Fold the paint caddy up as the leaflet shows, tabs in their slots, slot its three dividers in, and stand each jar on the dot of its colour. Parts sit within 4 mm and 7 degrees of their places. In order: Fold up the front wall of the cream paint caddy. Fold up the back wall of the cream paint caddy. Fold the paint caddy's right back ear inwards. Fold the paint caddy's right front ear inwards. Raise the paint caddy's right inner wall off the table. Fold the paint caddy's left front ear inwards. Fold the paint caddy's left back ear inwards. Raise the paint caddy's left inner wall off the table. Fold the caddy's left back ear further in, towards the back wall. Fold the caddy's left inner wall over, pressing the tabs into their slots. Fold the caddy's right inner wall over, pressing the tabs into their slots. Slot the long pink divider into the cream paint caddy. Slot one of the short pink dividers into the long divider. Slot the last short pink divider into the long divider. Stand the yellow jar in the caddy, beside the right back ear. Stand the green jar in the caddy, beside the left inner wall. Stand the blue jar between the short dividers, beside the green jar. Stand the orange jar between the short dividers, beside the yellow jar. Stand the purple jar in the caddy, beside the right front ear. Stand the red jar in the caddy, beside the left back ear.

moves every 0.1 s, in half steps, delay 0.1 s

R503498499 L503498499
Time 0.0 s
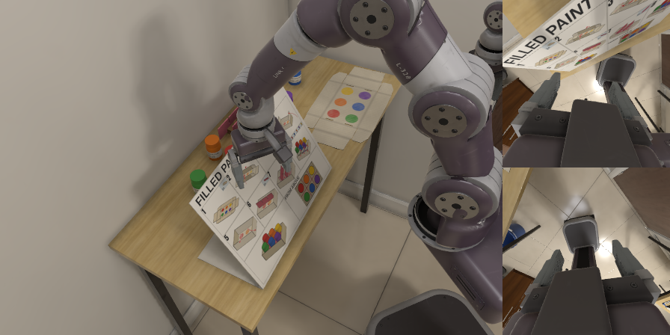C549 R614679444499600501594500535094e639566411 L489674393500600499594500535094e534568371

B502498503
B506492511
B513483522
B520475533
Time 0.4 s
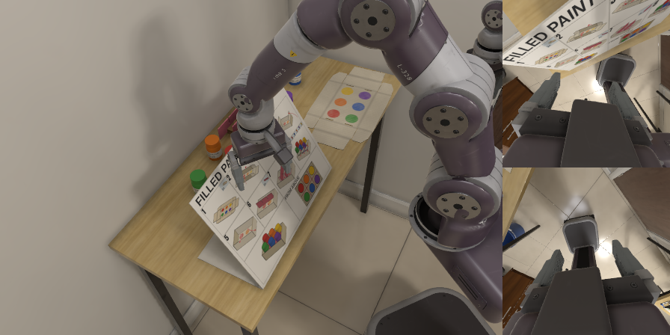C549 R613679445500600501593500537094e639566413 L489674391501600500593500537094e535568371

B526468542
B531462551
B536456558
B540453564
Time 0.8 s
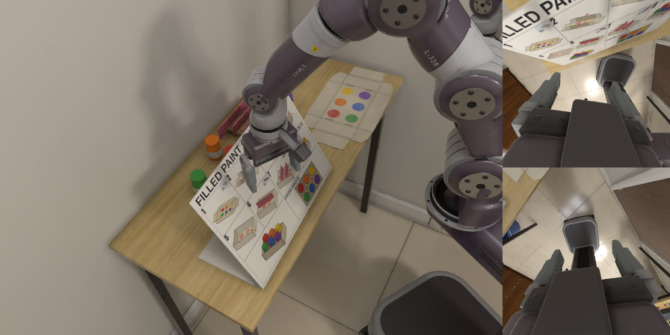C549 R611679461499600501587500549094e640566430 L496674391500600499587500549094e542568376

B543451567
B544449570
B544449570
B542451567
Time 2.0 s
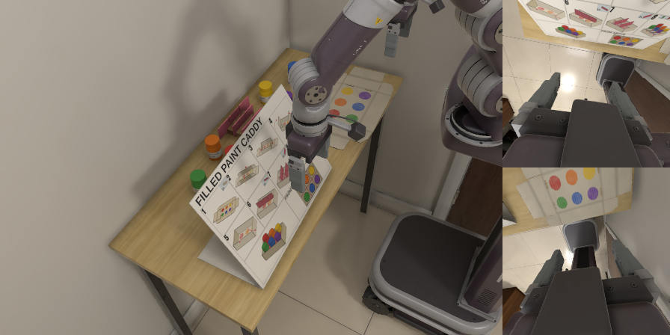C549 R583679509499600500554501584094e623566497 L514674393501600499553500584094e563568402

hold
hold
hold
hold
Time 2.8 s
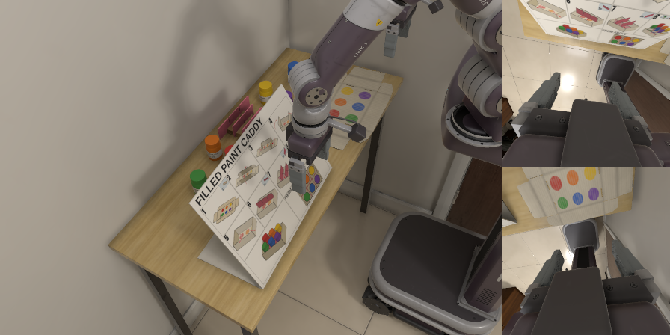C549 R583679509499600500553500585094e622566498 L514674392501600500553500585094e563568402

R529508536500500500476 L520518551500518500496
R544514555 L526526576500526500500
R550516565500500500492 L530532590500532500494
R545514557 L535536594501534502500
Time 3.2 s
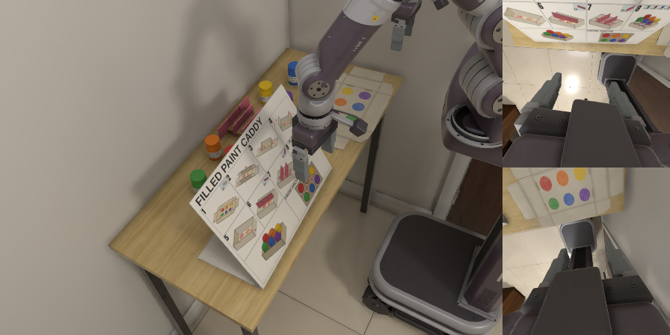C549 R590681517499600500553501585062e624566501 L518679404501600499565500576088e563568406

R534510540 L535536594501534502500
R520504521 L534536592503534501500
L534536592502534499496
R503498501 L532536593502534499500
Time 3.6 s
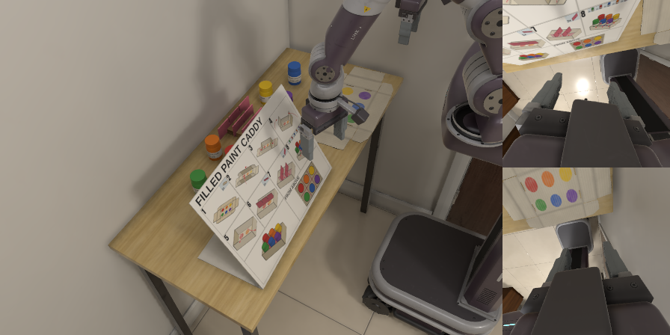C549 R595683525499600500553500585062e626567506 L526689427501600499584500554084e561571420

L533536595503534501500
L533536595503534501500
L534536596503534501495
L533536595503534501500
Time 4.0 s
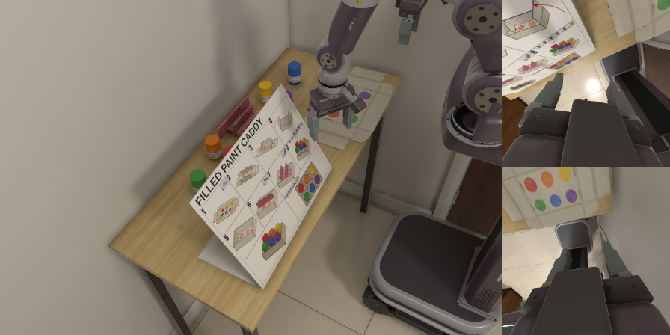C549 R595683525500600500553500585062e626566506 L533697448500600499595500531079e560576434

L533536595502534499500
L533536595502534499500
L533536595504534500496
L533536595504534500500
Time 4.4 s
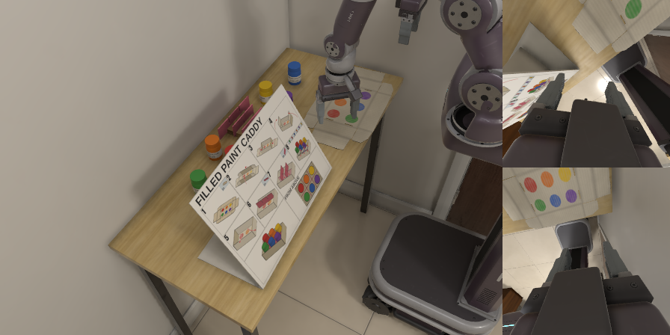C549 R595683525500600500553500585062e626566506 L539704466500600498600500509075e561582445

L533536595503534501500
L532536596503536501500
L532536596502534499496
L533536595502534499500
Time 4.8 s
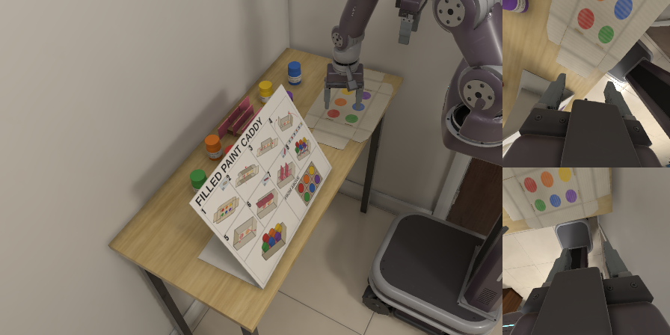C549 R595683525500600500553500585062e626566506 L546712486500600499598500483071e564591459

L533538595503534501500
L531540591504534500500
L530546585504530500497
L521562560503522501500
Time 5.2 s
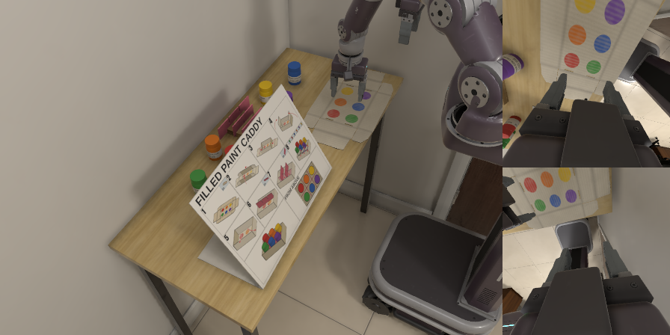C549 R596683525500600500553500585062e626566506 L552721506500600499591500459068e569603472

L511576536503514501500
L502574515
L499560503
L499536498
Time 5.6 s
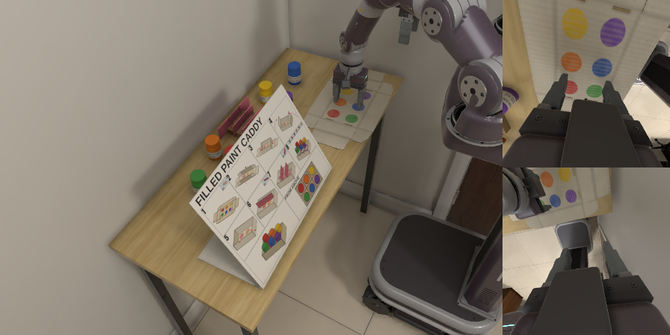C549 R595683525500600500553500585062e626566506 L555738513500600499587500451068e571621479

L502516499
L502510499
L501510497
L499506498
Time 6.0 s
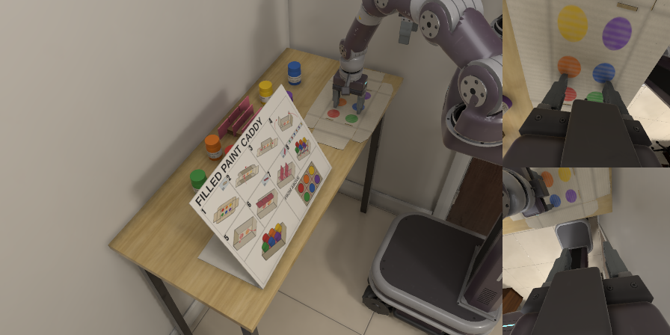C549 R596683525500600500553500585062e626566506 L555742513500600500587500451068e570624480

hold
L499502498500500500500
hold
hold
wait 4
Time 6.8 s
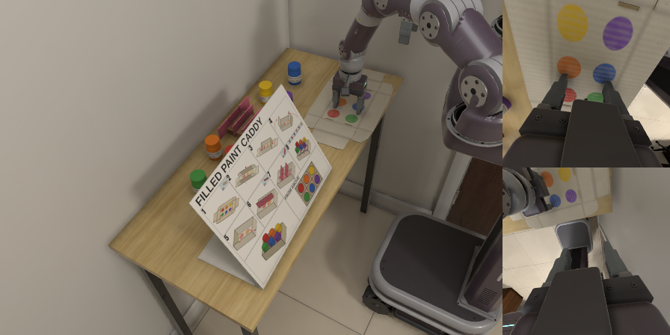C549 R596683525500600500553500585062e626567506 L555742513500600500587500451068e570625480

R500498496
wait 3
L501506497
L498510497
L490510485
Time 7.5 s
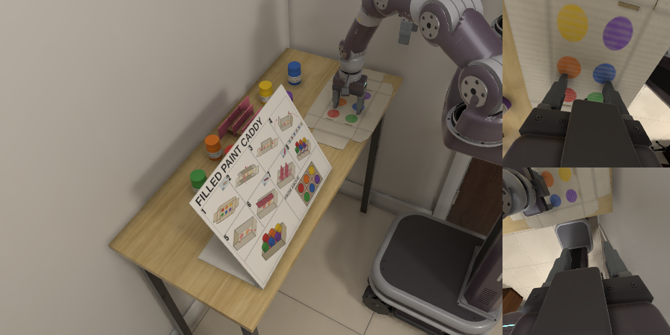C549 R595683525500600500553500585062e626566506 L555742513500600500587500451068e570625480

L480512472
R499498498 L475512464
L475512459
L473512458
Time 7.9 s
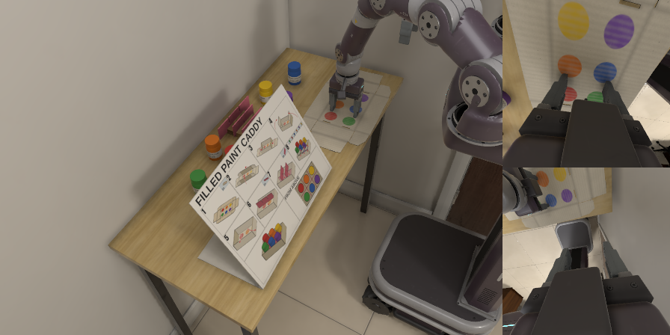C549 R596683525499600500553500585062e626566506 L551742509500600500587500451068e568624478

L475512459
L476512461
L478512464
L487512475
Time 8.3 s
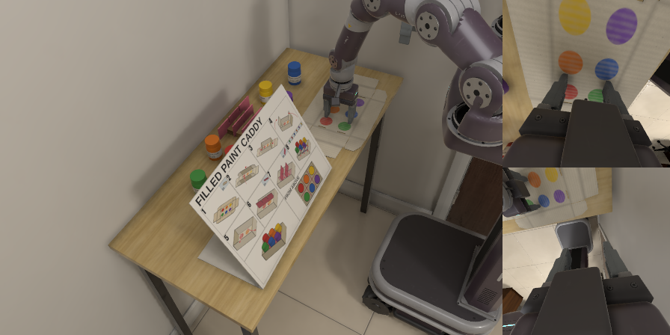C549 R596683525499600500553500585062e626566506 L546742502500600500587500451068e563622475

hold
hold
L500512493
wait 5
R494504490499490498497 L500490493502500499497
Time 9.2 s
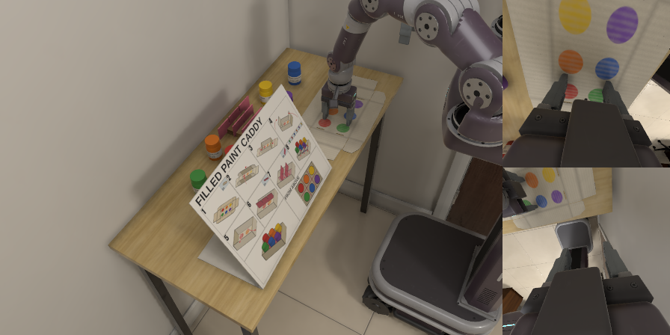C549 R596683525499600500553500585062e626566506 L545742501500600500587500451068e562622474

R487512482499480498491 L501472494505500497487
R482518476500470500500 L502472503515500493500
R483522473501464502495 L506486506523500488488
R484524470501462502500 L506494506527500486500
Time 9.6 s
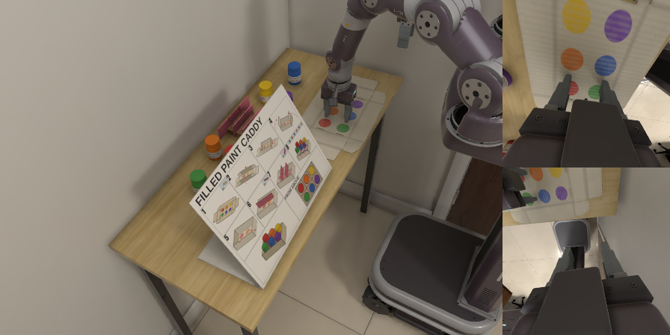C549 R593686522500600500541500591053e622568505 L545738501503600505587500451055e561618472

R483524468498462501494 L501496506527500486489
R479524471498462501500 L503496508527502486500
R479524471500464500495 L504494510528502485489e481512469
R479524471500464500500 L504494510528500485500
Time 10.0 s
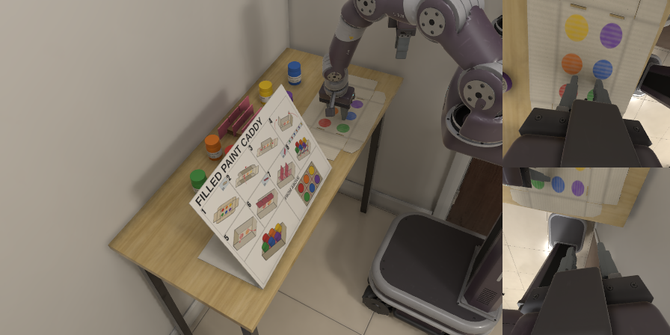C549 R589691516500600500514500599042e616572504 L546737502514596523587500451032e557619465

R482524471498462501494 L503496508526500486495
R482524471498462501500 L503504505521500489500
R482524471498464501495 L504514502515500493500
R480524472498462501500 L503516501508500497500
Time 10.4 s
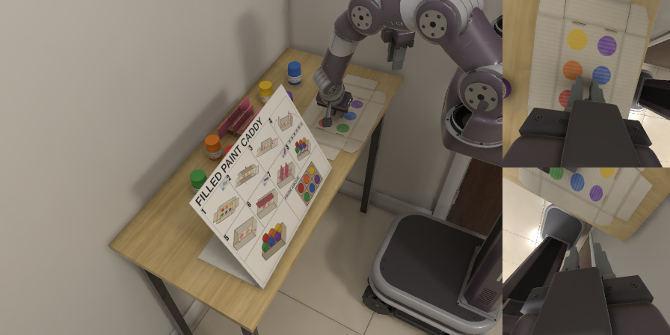C549 R584697510501600500485500599031e609576502 L547737504523588540587500451016e554623460

R480524472501462502494 L502512499
R480522472501464502500 L500510500
R482524471498464501495 L502510499
R480524472498462501500
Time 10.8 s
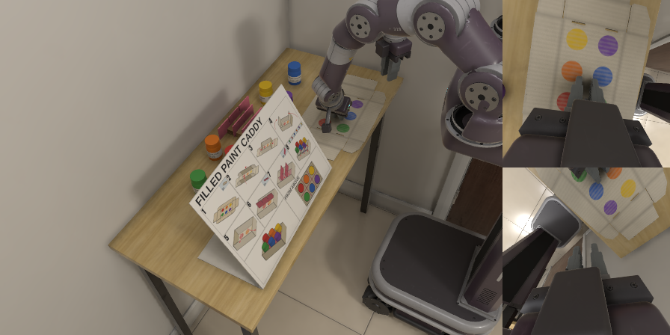C549 R579703504500600500458500591020e603580498 L547740504524587544587500451016e553626459

R479524473498462501495
R480524472500462500500 L502510499
R479524471500462500497
R480526472498464501500
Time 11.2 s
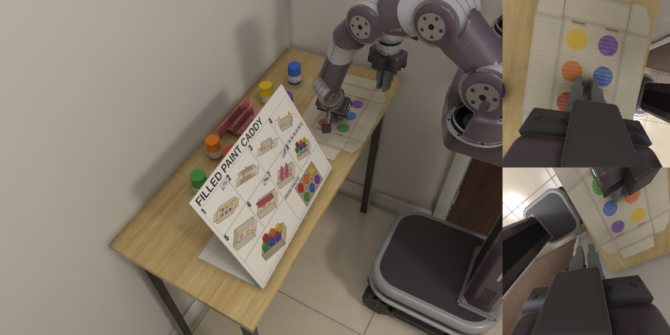C549 R575708497501600500434500575010e598586495 L547740504524587544587500451016e553627459

R481530474498464501495
R482548476498468501500
R486570481500474500500
R493582488500484500500
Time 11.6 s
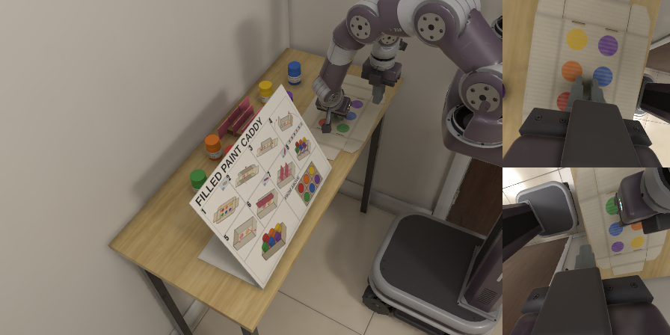C549 R570718491501600500415501553000e589597490 L547740504524587544587500451016e553627459

R499584494499494503500
R502576499
R501562502
R501538502
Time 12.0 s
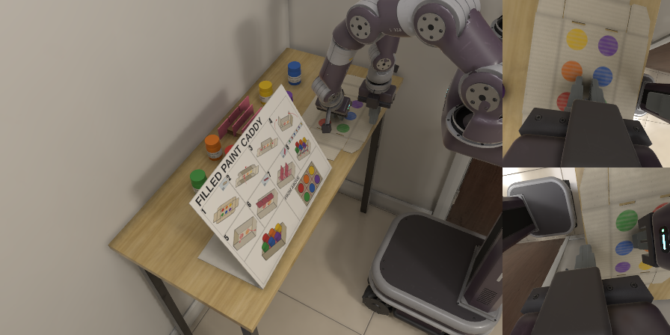C549 R569736490501600500412501548000e583612490 L547740504525587544587500451016e553627459

R502518499
R502510499
R500508500500500500500
hold
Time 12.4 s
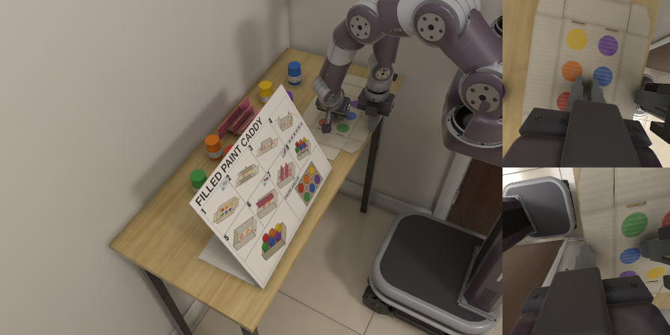C549 R569740490500600500413500549000e582615490 L547740504524586544587500451016e553627459

hold
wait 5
R502500499 L502516499
R504496495500502500500 L502520499
R509498492
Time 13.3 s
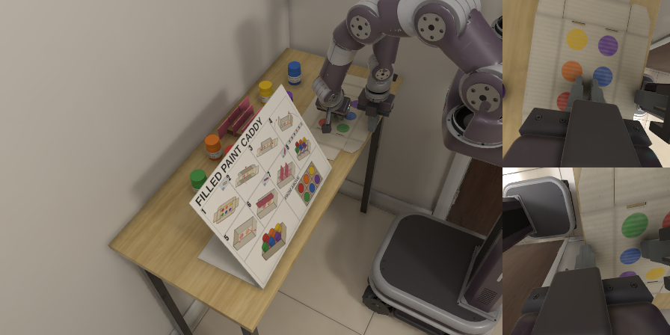C549 R569740490500600500413500549000e582615490 L547740504524586544587500451016e553627459

R510500494
R506502499
R500504500
R497504502
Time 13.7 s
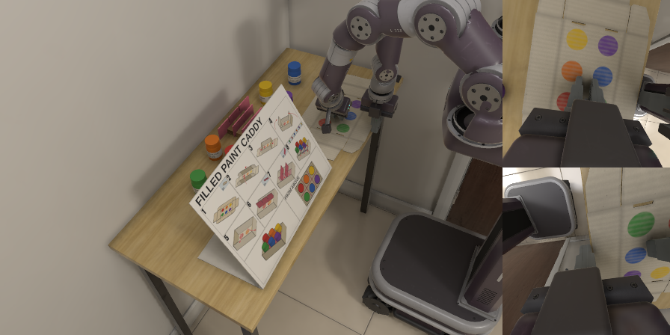C549 R571740488500600500413500549000e582615488 L547740504525586544587500451016e553627459

R493500504
R492500505
R490500506
R492498505
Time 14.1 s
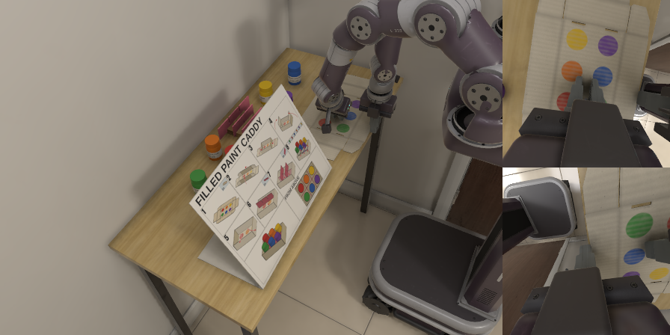C549 R570741489500600500413501549000e582615489 L547740504525586544587500451016e553627459

R492494505
R492488505 L502520499
R492484505
R490482506
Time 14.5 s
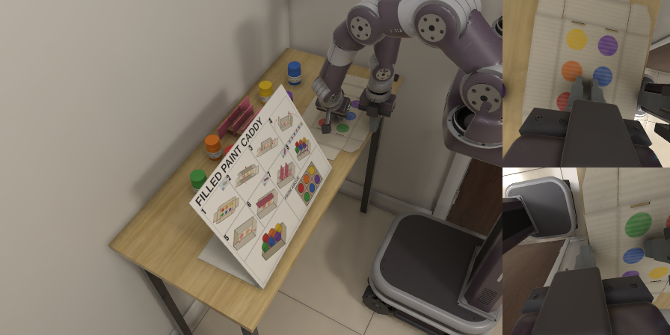C549 R570739489501600499413501549000e582614489 L547740504524586544587500451016e553627459

R490480506
R486478508
R485478510
R482482509
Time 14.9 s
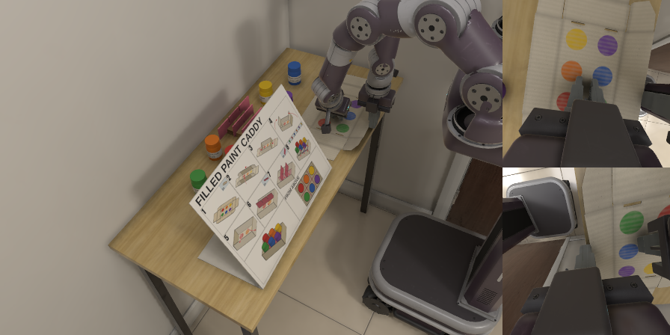C549 R569735490501600500413501549000e584610490 L547740504524586544587500451016e553627459

R486486508
R498492504
R514500500
R528512504
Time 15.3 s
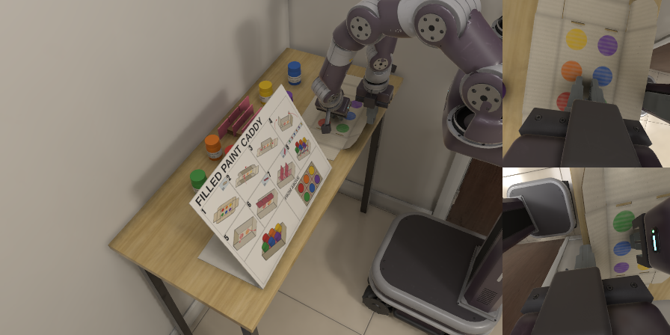C549 R568732490500600500413500549000e584608490 L547740504524586544587500451016e553627459

R533524512
R528532525
R521534534
R509522541
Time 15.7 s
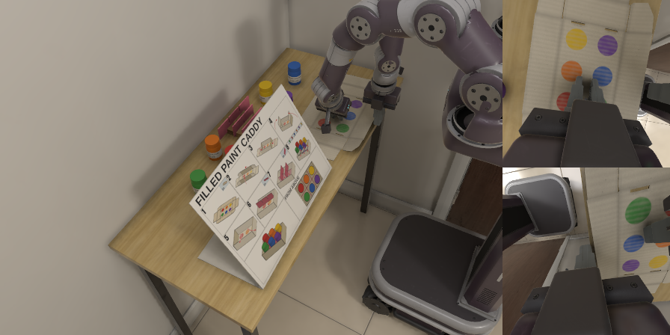C549 R575738494500600500413500549000e584613494 L547740504524586544587500451016e553627459

R501508539
R498498527
R495492515
R492488510
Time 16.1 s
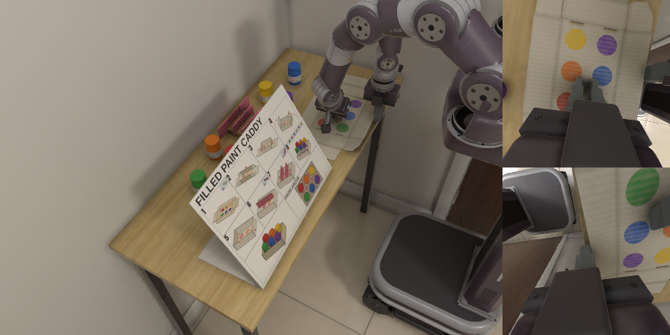C549 R576740500500600500413500549000e584614499 L546740505524586544587500451016e553627459

R491484508
R486482508
R485480510
R481480512
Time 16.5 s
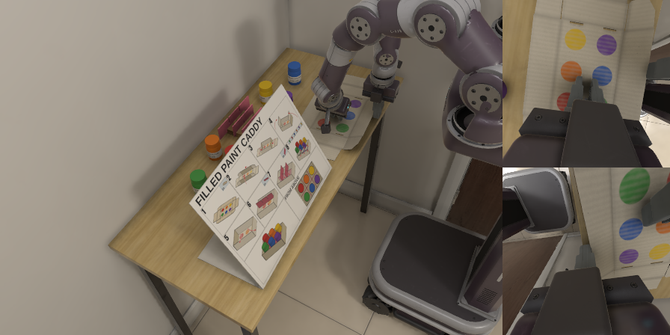C549 R574736502501600500413501549000e585610500 L546740505524586544587501451016e553627459

R480482513
R476486515
R473488517
R468494520
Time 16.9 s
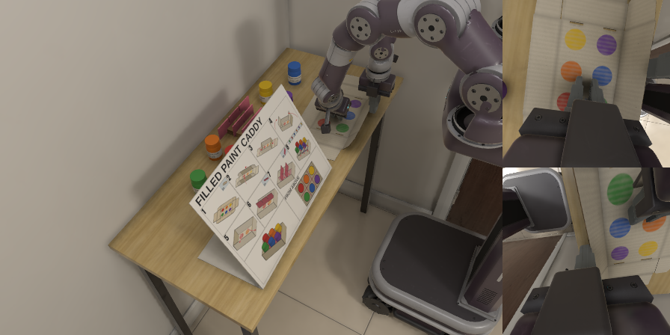C549 R571732504501600500413501549000e586607501 L546740505524586544587501451016e553627459

R466498521
R467502518
R468506517
R470510516
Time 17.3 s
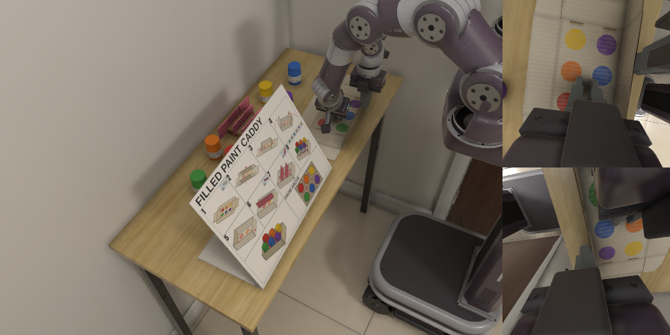C549 R565732507501600500413501549000e585608503 L546740505524586544587501451016e553627459

R480512513
R506496506
R532474501
R538458504
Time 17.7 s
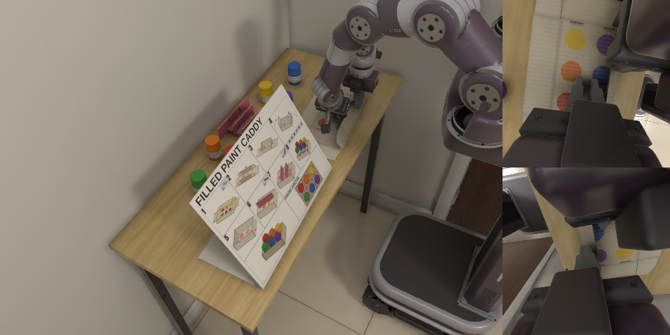C549 R562732509501600500413501549000e584610504 L546740505524586544587500451016e553627459

R529454513 L508520497
R485472528 L515520493
R439492543 L525518487
R416502547 L539518480
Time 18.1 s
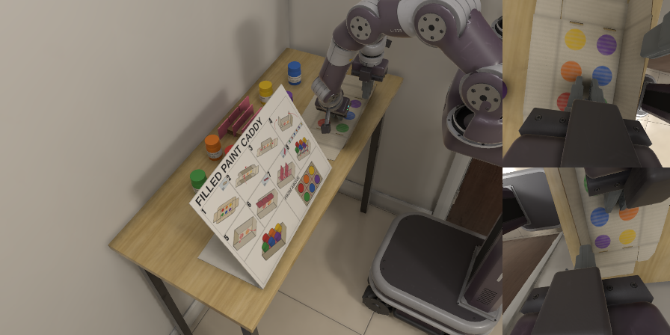C549 R565725513500600500413500549000e588602506 L546740504523586545587501451016e553627459

R416502547 L551518473
R417500545 L558518468
R417504540 L558518468
R418516511 L548520475
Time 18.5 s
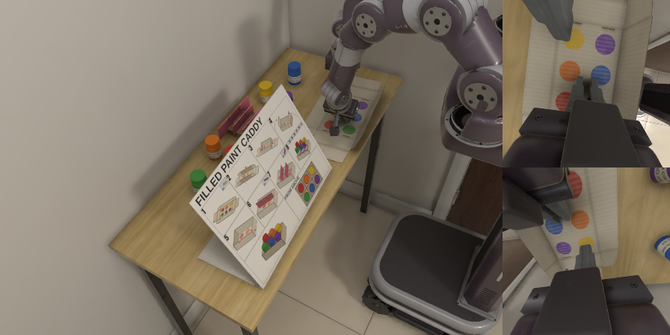C549 R547725523501600500413501549000e584610511 L553740501523586545588502452015e557625457

R423530479 L537520479
R438540449 L524520485
R454544434 L515522490
R473546449e491534475 Le504522500
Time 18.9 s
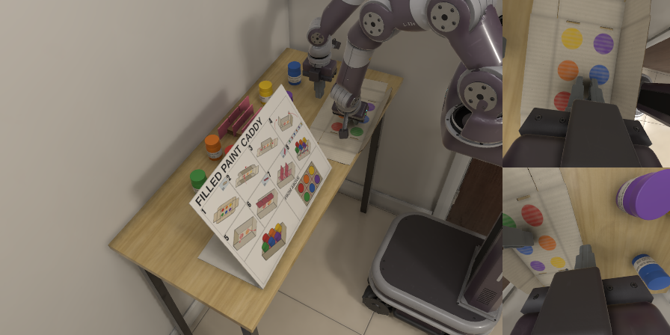C549 R531731521501600500413501549000e578625508 L558740498523586545587502452015e560624456

R487546472
R495534489
R498518497
R500508500e511518498 Le499518506
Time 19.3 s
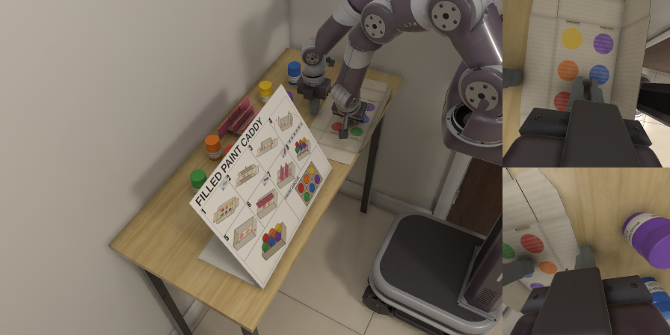C549 R527740513501600500413501549000e575634504 L558740498523586545587502451015e560625455

R502510499
hold
hold
hold
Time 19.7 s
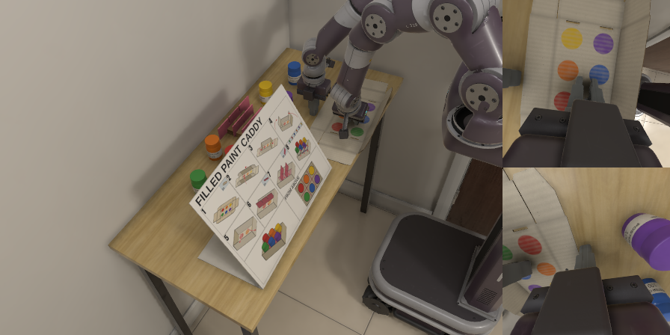C549 R527740513500600500413500549000e576636504 L558740498523586545587502451015e560625455

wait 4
R506506494500494500500 L513520494
R507504489500490500500
R512502485 L513518494
R516502488
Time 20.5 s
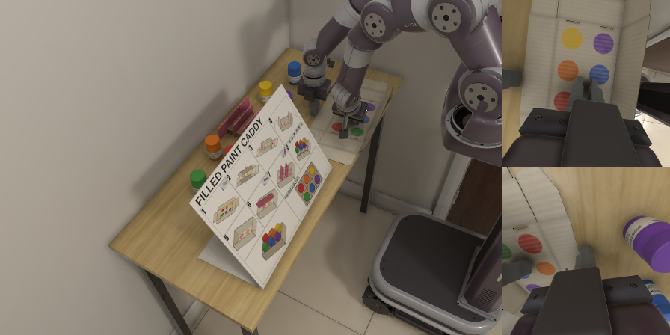C549 R527740512499600500411499546000e576634503 L558740498524586544587501451015e560624455

R512498493
R508494495
R507490496
R508486495
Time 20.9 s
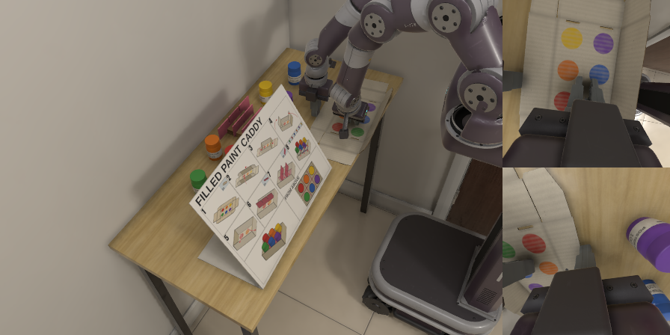C549 R528739512499600500411499545000e576632503 L558740498524586544587501451016e560624455

R511482495
R511480495
R515480493
R516480492
